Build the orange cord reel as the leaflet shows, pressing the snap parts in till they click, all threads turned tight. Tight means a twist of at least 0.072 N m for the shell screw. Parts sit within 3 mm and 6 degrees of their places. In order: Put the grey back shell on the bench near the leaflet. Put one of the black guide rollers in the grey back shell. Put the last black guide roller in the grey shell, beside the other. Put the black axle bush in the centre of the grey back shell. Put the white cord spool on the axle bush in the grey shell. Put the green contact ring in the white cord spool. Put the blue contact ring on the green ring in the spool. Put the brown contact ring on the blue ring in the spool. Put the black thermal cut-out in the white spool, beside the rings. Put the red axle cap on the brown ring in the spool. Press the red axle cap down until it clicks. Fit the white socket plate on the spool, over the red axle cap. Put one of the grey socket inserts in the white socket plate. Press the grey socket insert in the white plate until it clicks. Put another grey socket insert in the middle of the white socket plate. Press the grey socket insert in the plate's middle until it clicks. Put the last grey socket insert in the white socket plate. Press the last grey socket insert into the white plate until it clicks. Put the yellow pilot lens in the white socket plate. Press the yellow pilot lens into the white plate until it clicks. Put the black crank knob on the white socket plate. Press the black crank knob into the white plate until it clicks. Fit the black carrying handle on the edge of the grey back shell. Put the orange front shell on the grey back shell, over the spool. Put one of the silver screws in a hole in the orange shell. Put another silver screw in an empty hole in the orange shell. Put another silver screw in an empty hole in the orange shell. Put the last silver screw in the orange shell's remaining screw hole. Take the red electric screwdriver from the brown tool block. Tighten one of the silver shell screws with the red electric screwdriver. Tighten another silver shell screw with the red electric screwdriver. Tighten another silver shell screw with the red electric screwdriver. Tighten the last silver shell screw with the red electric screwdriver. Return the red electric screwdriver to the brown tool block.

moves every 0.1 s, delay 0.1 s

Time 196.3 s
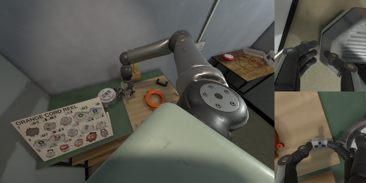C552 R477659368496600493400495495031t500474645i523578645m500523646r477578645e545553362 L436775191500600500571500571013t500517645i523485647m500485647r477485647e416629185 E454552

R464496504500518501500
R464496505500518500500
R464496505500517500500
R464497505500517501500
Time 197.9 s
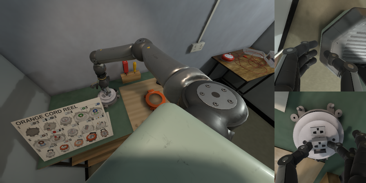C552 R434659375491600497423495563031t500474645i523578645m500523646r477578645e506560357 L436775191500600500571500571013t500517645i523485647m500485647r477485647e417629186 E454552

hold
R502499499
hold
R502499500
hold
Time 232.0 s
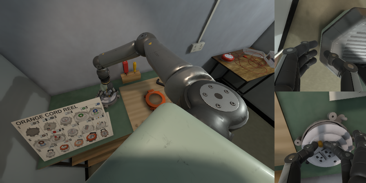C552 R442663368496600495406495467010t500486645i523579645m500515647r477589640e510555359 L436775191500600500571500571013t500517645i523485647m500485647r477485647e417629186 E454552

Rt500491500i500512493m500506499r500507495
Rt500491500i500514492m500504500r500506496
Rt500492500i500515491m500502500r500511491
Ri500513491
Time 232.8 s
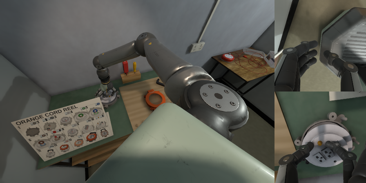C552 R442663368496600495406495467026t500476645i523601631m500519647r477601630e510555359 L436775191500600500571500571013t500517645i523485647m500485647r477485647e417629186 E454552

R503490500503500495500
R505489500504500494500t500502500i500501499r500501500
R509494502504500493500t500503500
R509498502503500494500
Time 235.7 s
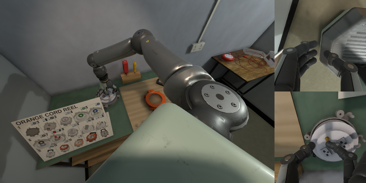C552 R446658370507600502406507467023t500479645i523602629m500520646r477603629e506551357 L436775191500600500571500571013t500517645i523485647m500485647r477485647e417629186 E454552

R528489496500501501500e527489508
R539493495499502501500
R547499494499502501500
R550502494499502501500
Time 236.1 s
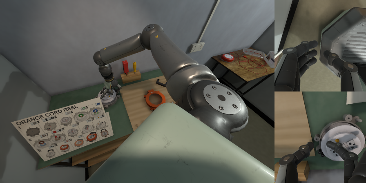C552 R457654368506600502405507468028t500476645i523602629m500522647r477603629e518547361 L436775191500600500571500571013t500517645i523485647m500485647r477485647e417629186 E454552

R552503493499503501500
R552502493500503501500
R552502493500502501500
R552503493499502501500e551502493
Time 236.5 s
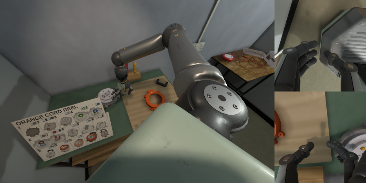C552 R480655365504600501404504472028t500476645i523602629m500522647r477603629e542548363 L436775191500600500571500571013t500517645i523485647m500485647r477485647e417629186 E454552

R552503493499502501500e553501490
R553502493499502501500e555504485
R553503492499502501500e555507481
R552503492500503501500e554508476
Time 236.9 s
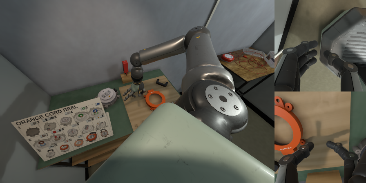C552 R502656363502600500403502475028t500476645i523602629m500522647r477603629e566549358 L436775191500600500571500571013t500517645i523485647m500485647r477485647e417629186 E454552

R552502493500503501500e552508471
R551503492500502501500e549509467
R552503492500502501500
R552502493499502501500
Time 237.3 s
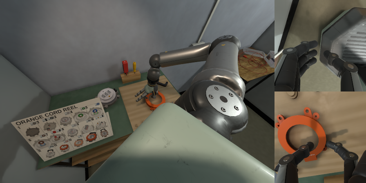C552 R525658360500600500402500478028t500476645i523602629m500522647r477603629e590553345 L435775191500600500571500571013t500517645i523485647m500485647r477485647e416629186 E454552

R552502493500502501500
R551503493500502501500
R552503492500503501500
R552502493500503501500
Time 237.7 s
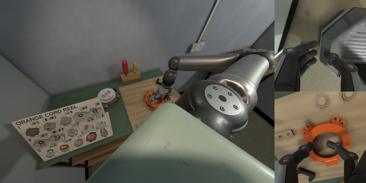C552 R548659357497600499402497481028t500476645i523602629m500522647r477603629e607556325 L435775191500600500571500571013t500517645i523485647m500485647r477485647e416629186 E454552

R552502493500502501500e520500459
R552502492500502501500e518500458
R551503492500502500500e514498463
R548503493500502500500e510497469
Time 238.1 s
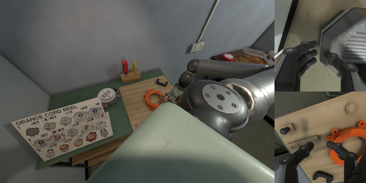C552 R571660355495600498401495485028t500476645i523602629m500522647r477603629e618556305 L435775192500600500571500571013t500517645i523485647m500485647r477485647e416629186 E454552

R542504494500502501500
R534505495500502501500
R524508496
R514509498500501500500
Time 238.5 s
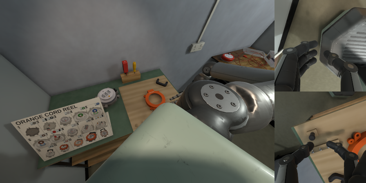C552 R589662352494600498401493488028t500476645i523602629m500522647r477603629e621555295 L435775192500600500571500571013t500517645i523485647m500485647r477485647e415629186 E454552

R506505498
hold
R499499499
hold
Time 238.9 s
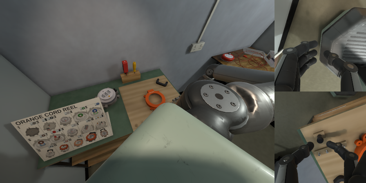C552 R593665352493600498401493489028t500476645i523602629m500522647r477603629e621555294 L435775191500600500571500571013t500517645i523485647m500485647r477485647e415629186 E454552

hold
hold
R498499499
hold
hold
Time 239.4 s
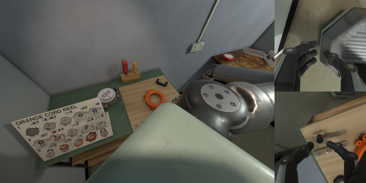C552 R593665352493600498401493489028t500476645i523602629m500522647r477603629e621555294 L435775192500600500571500571013t500517645i523485647m500485647r477485647e415629186 E454552

hold
hold
R499505499501500500500
R499511498
R499512498e499507502
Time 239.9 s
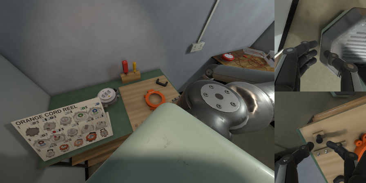C552 R593666352493600498401493489028t500476645i523602629m500522647r477603629e621555295 L435775192500600500571500571013t500517645i523485647m500485647r477485647e415629186 E454552

R500510499e499507502
R500505500
hold
hold
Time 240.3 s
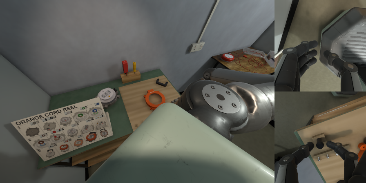C552 R593671352493600499401493489028t500476645i523602629m500522647r477603629e620557295 L435775192500600500571500571013t500517645i523485647m500485647r477485647e416629186 E454552

hold
Rt500501500m500498500
R500499498t500505500m500495500
hold
Rt500505500m500495500
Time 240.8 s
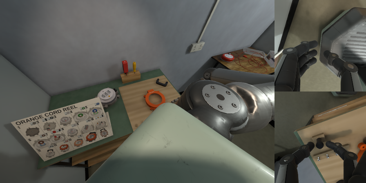C552 R593671351493600499401493489024t500478645i523602629m500519647r477603629e620557295 L435775192500600500571500571013t500517645i523485647m500485647r477485647e416629186 E454552

Rt500505500m500495500
Rt500505500m500495500
Rt500505500m500495500
Rt500502499m500496498
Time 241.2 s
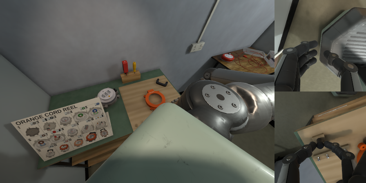C552 R593671352493600499401493489015t500482645i523602629m500516647r477603629e620557295 L435775192500600500571500571013t500517645i523485647m500485647r477485647e416629186 E454552

Rt500504498i500496504m500491496r500498502
Rt500507497i500494505m500486494r500494505
Rt500508497i500494505r500492506
Rt500509497i500494505r500493506
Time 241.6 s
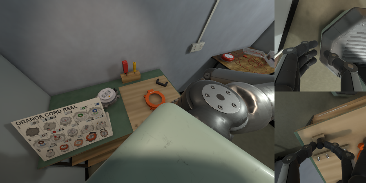C552 R593671351493600499401493489013t500483645i523599633m500514646r477599632e620557295 L435775192500600500571500571013t500517645i523485647m500485647r477485647e416629186 E454552

Ri500494505r500494505
Ri500493505r500493505
Ri500493505
hold
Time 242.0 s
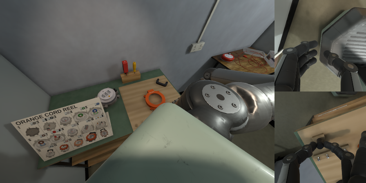C552 R593671352493600499401493489013t500483645i523591638m500514646r477591639e620557295 L435775192500600500571500571013t500517645i523485647m500485647r477485647e416629186 E454552

R500497499i500496503r500496502
R500494499r500496502
R500491499i500499501r500496502
R499488499i500501499r500495502
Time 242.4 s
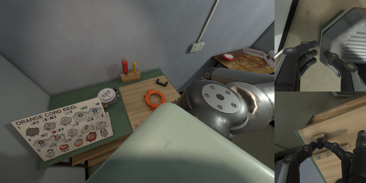C552 R593669352493600499401493489013t500483645i523587641m500514646r477585642e620557295 L435775192500600500571500571013t500517645i523485647m500485647r477485647e416629186 E454552

R500485499
R500484498r500495502
R500485499r500496502
R500487499e501499495
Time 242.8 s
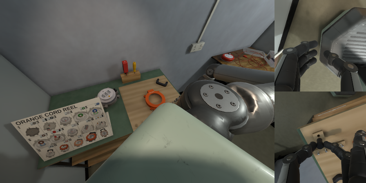C552 R593663351493600499401493489013t500483645i523585643m500514646r477580644e621554293 L435775192500600500571500571013t500517645i523485647m500485647r477485647e416629186 E454552

R499492499
hold
R500499499
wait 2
R503499498500501500500 B500500502
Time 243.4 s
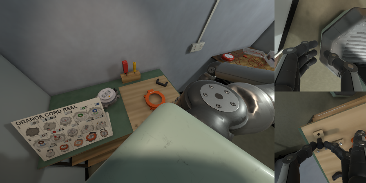C552 R593660351493600499401493489013t500483645i523584643m500514646r477578645e621554292 L435775192500600500571500571013t500517645i523485647m500485647r477485647e416629186 E454552

R507499496 B501501505
R511499493500502500500 B502503509
R514498491501503500500 B503503513
R517498490501503500500 B503504516
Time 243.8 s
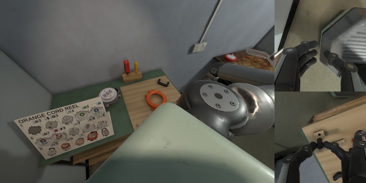C552 R597661349493600499401493491013t500483645i523584643m500514646r477578645e622553289 L435775191500600500571500571013t500517645i523485647m500485647r477485647e415629186 E454552

R521499488500504500500 B504505518
R524500486500504499500e502500484 B504505520
R525499485500504499500 B504505521
R524499485500504500500 B504505521
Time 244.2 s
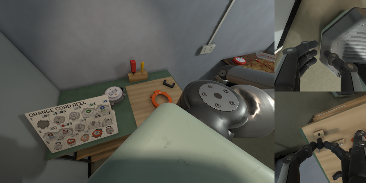C552 R607660345494600500400494497013t500483645i523584643m500514646r477578645e623552282 L435775192500600500571500571013t500517645i523485647m500485647r477485647e416629187 E454552

R523499484500504500500 B504505521
R522499485500504500500 B504505520
R519499487500504500500 B504504517
R516499488500503500500e501501488 B503503515
